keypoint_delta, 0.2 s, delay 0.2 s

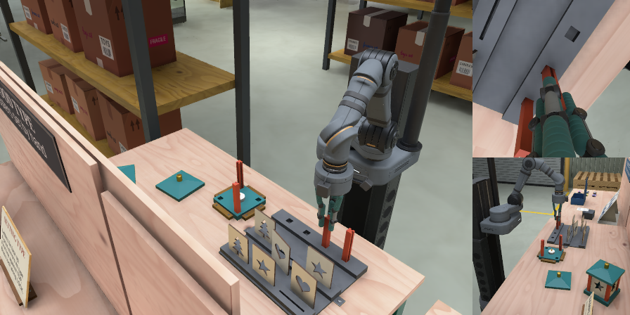R 246 802 881, 1 100 1, -42 -1 91, 19. Base. Camera 914, -1 54 84, 100 3 0

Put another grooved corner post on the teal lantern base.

R494473507494499512504499489 B500500500
